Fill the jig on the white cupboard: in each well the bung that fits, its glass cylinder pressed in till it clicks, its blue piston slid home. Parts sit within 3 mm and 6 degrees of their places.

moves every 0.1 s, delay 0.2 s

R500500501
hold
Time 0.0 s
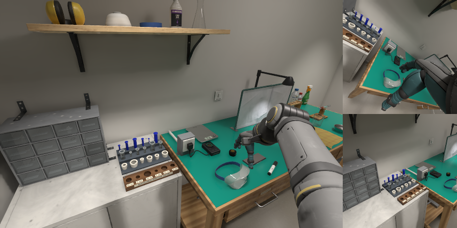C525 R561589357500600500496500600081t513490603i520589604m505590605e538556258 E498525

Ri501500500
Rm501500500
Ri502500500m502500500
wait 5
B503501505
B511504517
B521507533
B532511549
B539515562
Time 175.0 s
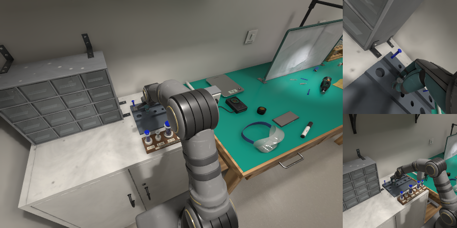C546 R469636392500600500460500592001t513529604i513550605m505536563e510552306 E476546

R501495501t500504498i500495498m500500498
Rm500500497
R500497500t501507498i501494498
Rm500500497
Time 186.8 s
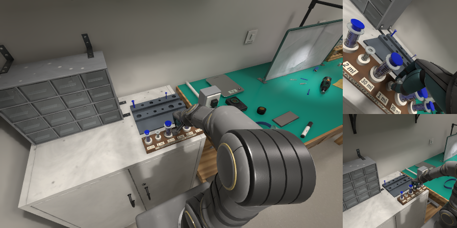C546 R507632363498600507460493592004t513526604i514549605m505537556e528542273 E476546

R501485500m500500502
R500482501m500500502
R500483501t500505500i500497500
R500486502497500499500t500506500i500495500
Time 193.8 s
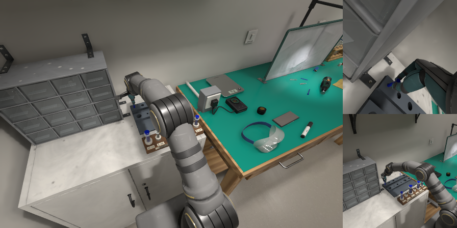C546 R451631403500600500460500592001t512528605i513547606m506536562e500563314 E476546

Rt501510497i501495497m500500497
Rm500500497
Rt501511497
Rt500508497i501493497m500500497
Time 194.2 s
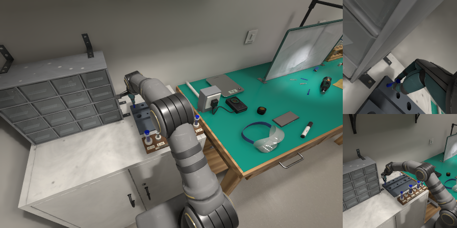C546 R451630403500600500460500592000t513528605i514546606m506537558e500562314 E476546

R500499500
hold
R500495500t501506498m500500498
R501489500
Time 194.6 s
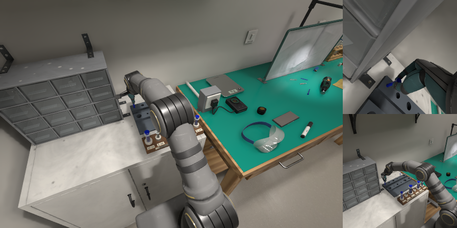C546 R451630403500600500460500592000t513531604i513547606m506537555e500562314 E476546

R501478500
R501465500m500501499
R505458493501500501500
R513458482
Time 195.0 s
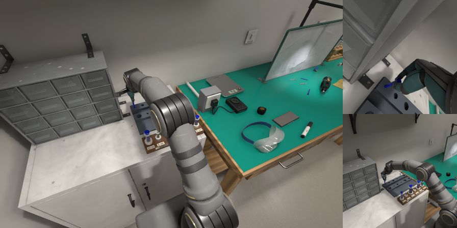C546 R451626403500600500460500592000t513530604i513547605m506537554e501562314 E476546

R523466468
R531473457
R535480450
R538486447500500500500
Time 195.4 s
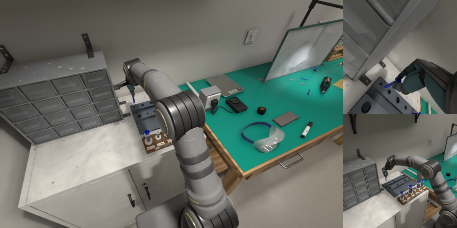C546 R455613397499600501460498592000t513530604i513547605m506538553e505555307 E476546

R539490445
R539494445
R539496445500500500500
R539499445
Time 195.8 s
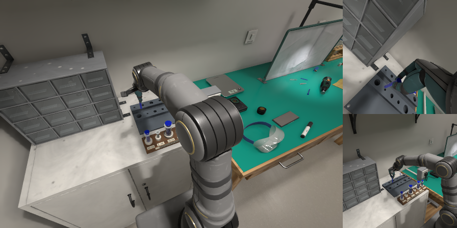C546 R467608380499600502460497592000t513530604i513547605m506538553e515545291 E476546

R538502447
R535506450
R529509460500500499500
R520511473
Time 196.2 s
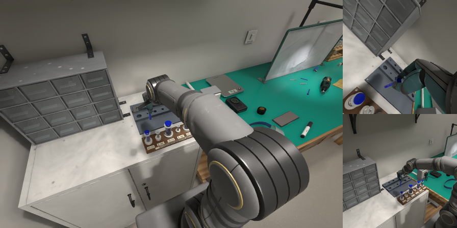C546 R479608362498600503460497592000t513530604i513547605m506538553e525542272 E476546

R512510485
R505507494
hold
hold
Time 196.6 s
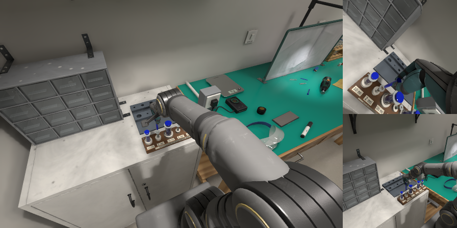C546 R486611353499600504460496592000t513530604i513547605m506538553e531543260 E476546

hold
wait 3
R500500502t500506499i502491497
hold
hold
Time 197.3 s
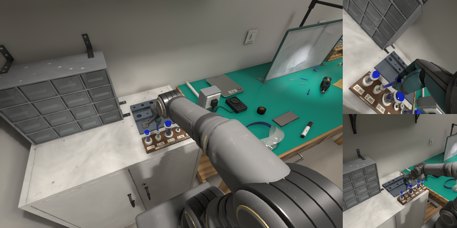C546 R486612352499600503460497592000t513530604i513547605m506538553e531544260 E476546

R500500501
hold
hold
R499502502
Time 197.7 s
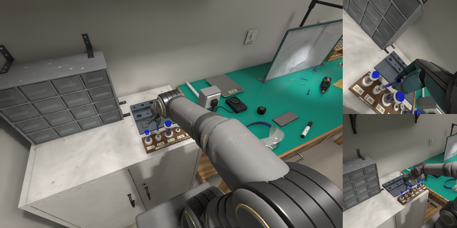C546 R486612352499600503460497592000t513530604i514546605m506538553e531543260 E476546

R498504503499500500500
R498506503
R499507502
R500507501
R501507501
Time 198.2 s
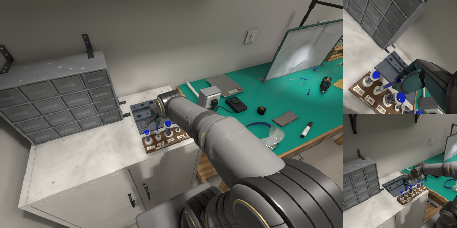C546 R486613353499600502460498592000t513530604i514546605m506538553e530543261 E476546

R501507501
R501507501
R500505501
hold
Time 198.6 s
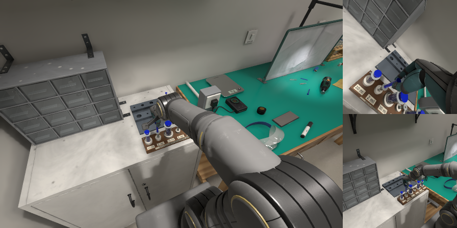C546 R486615353499600502460498592000t513530604i514546605m506538553e530543262 E476546

hold
hold
R500506501t502509497
R500512501t502510497i501490496
R500518501t502510497i501489496
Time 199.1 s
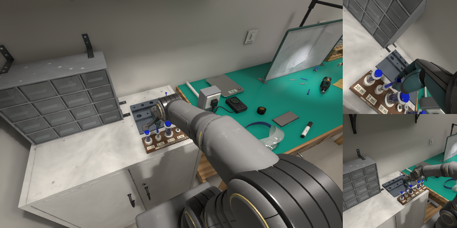C546 R486616353499600502460498592000t513530604i514546605m506538553e530543263 E476546

R500521501t501510497
R501521501
R501518501t501508498i501492497
R501513501t500503499i500497499
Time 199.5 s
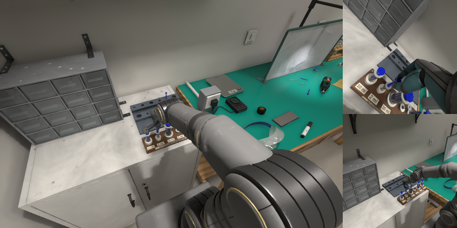C546 R485621353499600502460498592000t513530604i514546605m506538553e529543264 E476546

R500508501t500499500i500501500
Rt500499500i500501500
Rt500498500i500502500
Rt500498500i500502500
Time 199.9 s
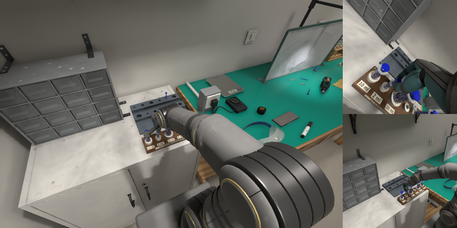C546 R486625353499600502460498592001t513529604i513547606m506538553e528542266 E476546

Rt500494500i499507500m500500501
Rt500492500i499509500m500501503
Rt500494500m500498506
Rt500497500m500499504
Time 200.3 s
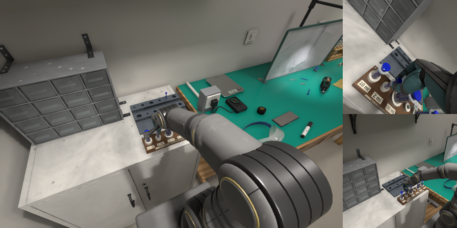C546 R486626353499600502460498592005t513526605i513551606m506538553e528542267 E476546

Rm500498504
R500496500m500499503
R500490500
R501484500
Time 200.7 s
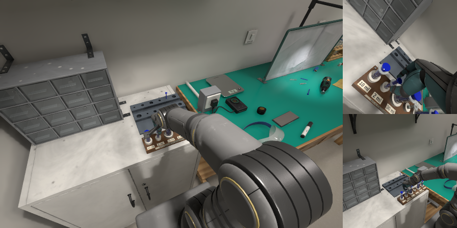C546 R486626353499600502460498592014t513521605i513558606m506536559e528542267 E476546

R501479500m499501501
R499481503499500500500
R496487508498500499500m500501501
R494494512
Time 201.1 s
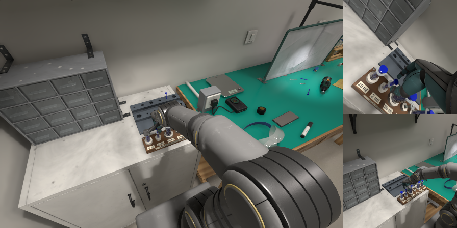C546 R486622353499600502460498592014t513520605i513558606m506536561e529543264 E476546

R494499514
R496502511m500500501
R498505507
R499508503
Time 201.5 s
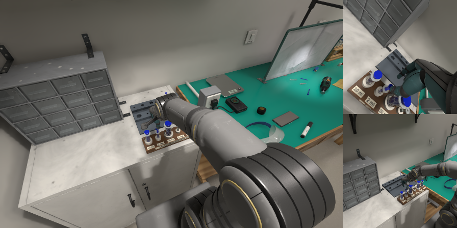C546 R484618356500600500460500592014t513520605i513558606m506536562e528542267 E476546

R500510501
R500512500
R501514500
R501512500
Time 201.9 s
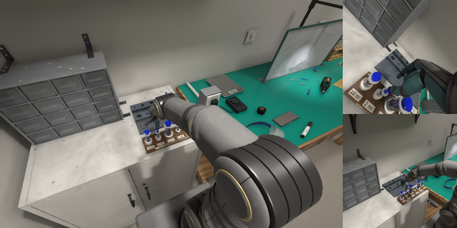C546 R484620357500600501460499592014t513520605i513558606m506536562e527542269 E476546

R501509500
R501505500
R500502501
R500497502
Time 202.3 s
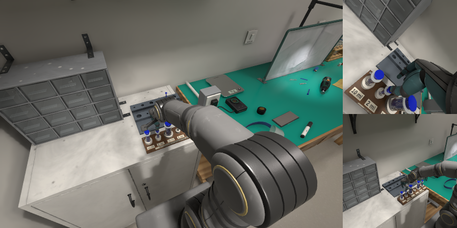C546 R484623357500600501460499592013t513521604i513558606m506536562e526542270 E476546

R500491502
R500488501
hold
hold
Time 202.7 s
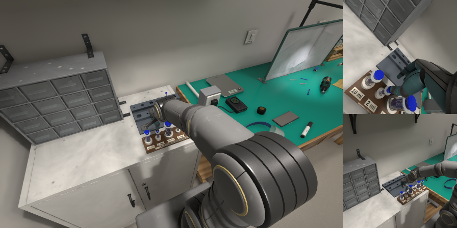C546 R484623357500600500460500592014t513521604i513558606m506536562e526542270 E476546

hold
hold
R502499511t500502499i500497499
R504499523t500506499i501493499m500500499
R506498542t500501500i500498500m499500500
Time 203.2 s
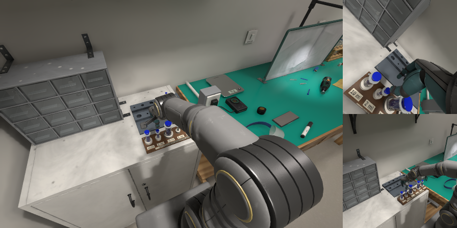C546 R484620357500600501460499592014t513520605i513558606m506536562e527542269 E476546

R508498557t500505499i500495499m500500499
R509498568t500499501i500502501m500500501
R511499573500500500500
R511500574
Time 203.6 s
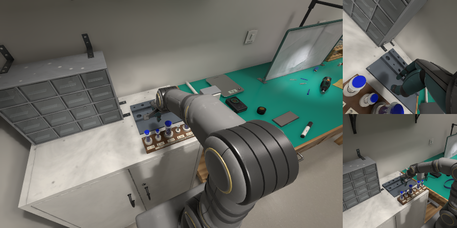C546 R485619368500600500460500592008t513524604i513554605m505536562e523542277 E476546

R511500574t500499500i500501500
R511502574
R511504574
R511507570
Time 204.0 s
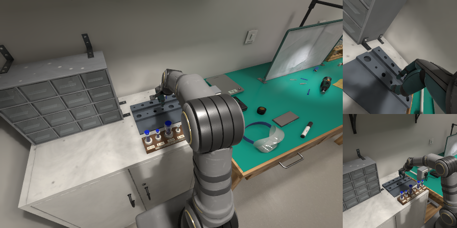C546 R488619391501600499460501592010t513523605i513556606m505536563e516547296 E476546

R509511563
R507513547
R504514530
R502509515
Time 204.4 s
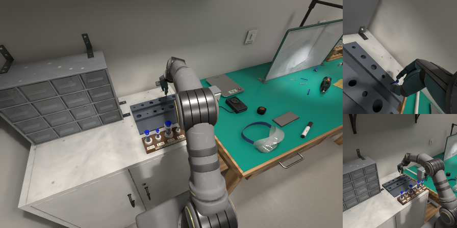C546 R492621414501600499460501592011t513523604i513556606m505536563e514559315 E476546

R502505506
hold
hold
hold
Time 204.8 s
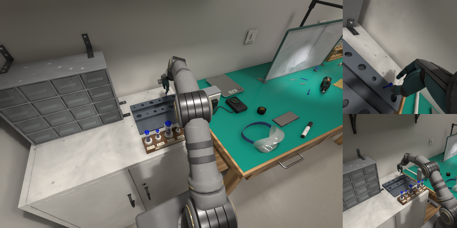C546 R493625422500600500460500592011t513523604i513556606m505536563e514565322 E476546

hold
hold
hold
R500499499
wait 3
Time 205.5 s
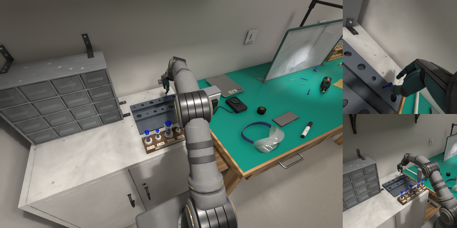C546 R493625422500600500460500592011t513523604i513556606m505536563e514565322 E476546

R500507500
R500513500
R500519499
R501519500t500503500i500496500
R501515500t500505500i500494500
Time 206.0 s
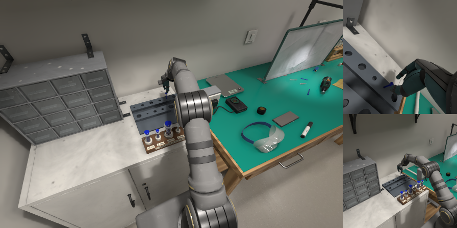C546 R493626422500600500460500592011t513523604i513556606m505536563e514565322 E476546

R501510500t500505500i500494500
R500505500t500505500i500493500
Rt500504500i501493500
Rt500504500i501493499
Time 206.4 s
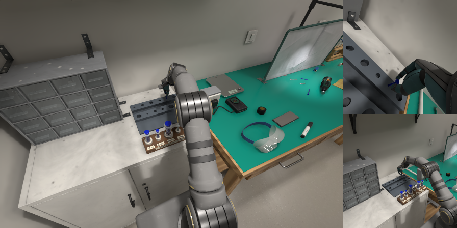C546 R493631422500600500460500592005t513526605i513552606m505536563e514566323 E476546

Rt500505500
Rt500504499i501495499m500500499
Rt501508497i502492497m500500498
R500497500i502490496m500500497
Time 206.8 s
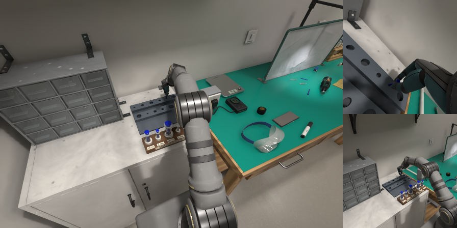C546 R493632422500600500460500592000t513529605i514545606m505536563e514567323 E476546

R500495500t501509497i501490496m500500497
Rm500500497
Rt501508498i501493498m500500497
Rt501505499i501495499
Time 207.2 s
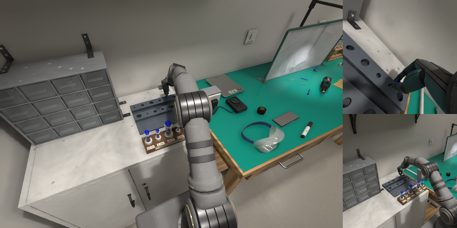C546 R493632422500600500460500592000t513531604i515544605m505536560e514566323 E476546

R501499500m500500498
hold
hold
R500493500
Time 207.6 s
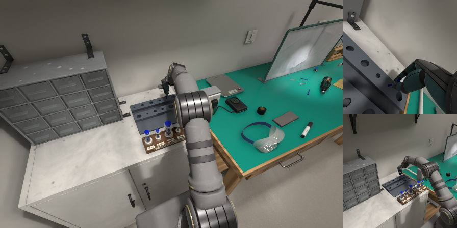C546 R493631422500600500460500592000t513530605i514544606m505536557e514566323 E476546

R500484500
R500470500
R501460497
R504458486
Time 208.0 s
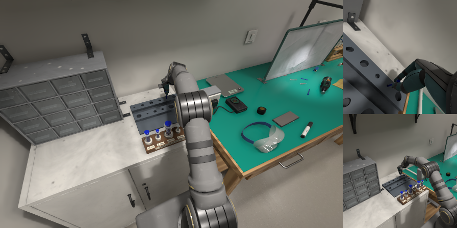C546 R493629422500600500460500592000t513530605i514544606m505536556e514566323 E476546

R507462471501500500500
R511471455
R514478444
R516485438t502507498m500500501
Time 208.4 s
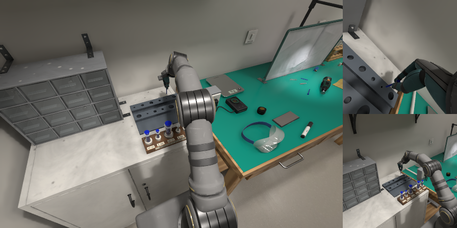C546 R494617418500600501460500592000t513530605i514544606m505536556e515560318 E476546

R516489436t502508498i500494498m500501500
R516493435t503509497i501493498m500501499
R516496435500500501500t502510497i501492498
R516499435i502491497m500500498
